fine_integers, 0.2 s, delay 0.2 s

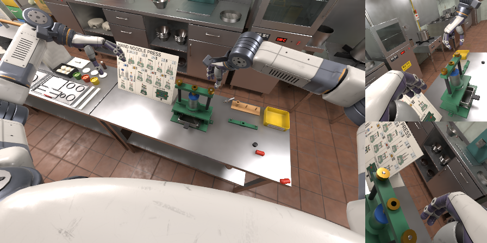R 604 -49 1083, 0 0 -100, 91 40 0, 44, tips 15 17 124, 23 77 126, 6 74 125, -10 40 66, -21 39 59. L 566 375 1143, -14 -42 -90, -59 76 -26, 90, tips 15 6 124, 20 -99 125, 4 -99 125, -12 -99 121, -28 -99 105. Base. Head 9 58. Camera 118 11 1505, 52 8 -85, 16 -99 0
60441,-4911,108293,17147,26320,-84,4388,1502,1692,12449,2343,7731,12607,644,7430,12472,-952,4032,6567,-2094,3935,5921,56649,37528,114336,8488,-26880,5318,9013,1489,583,12441,2044,-9917,12521,424,-9943,12516,-1211,-9938,12141,-2820,-9915,10514,0,0,0,1565,10116

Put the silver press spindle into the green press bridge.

60458,-4913,108261,17148,26323,-83,7049,1496,-1100,12316,1477,10536,12376,565,4473,7893,-954,4022,6540,-2073,3933,5932,56653,37527,114333,8488,-26880,5318,9021,1502,606,12442,2054,-10001,12519,425,-9879,12515,-1209,-9938,12137,-2787,-9863,10510,0,6,3,1555,10115
